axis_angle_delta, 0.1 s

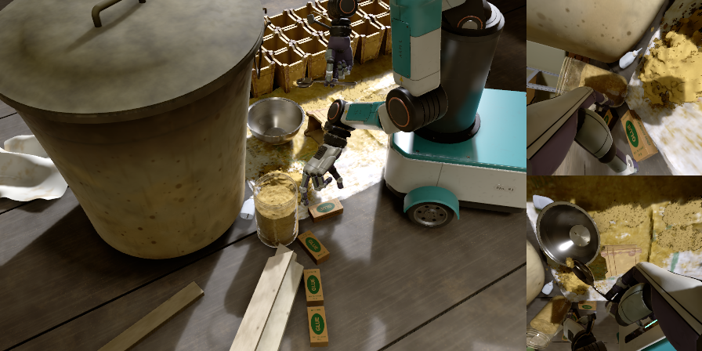R 318 -105 227, 3 95 -30, -10 -29 -95, 0, tips 16 42 121, 24 54 121, 6 55 122, -8 29 64, -17 31 56. L 292 190 75, -27 33 -90, -76 -65 -1, 93, tips 15 10 122, 23 -104 119, 6 -105 123, -9 -31 79, -18 -32 71. Camera 186 1193 1204, 18 -67 -72, -98 -21 -4

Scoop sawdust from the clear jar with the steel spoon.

right position: 0.1 -0.1 0.0; rotation: -0.08 -0.33 -0.94 0.1; thumb: 0.1 1.1 -0.5; index: -0.2 -0.7 -0.2; middle: 0.0 -0.4 -0.2; ring: 0.0 0.0 -0.1; little: 0.0 0.0 0.1
left position: -1.1 0.9 -0.7; rotation: 0.50 0.45 -0.74 5.4; thumb: 0.1 0.0 0.0; index: 0.0 0.0 0.0; middle: 0.0 0.0 0.0; ring: 0.0 0.0 0.0; little: 0.1 0.0 0.0
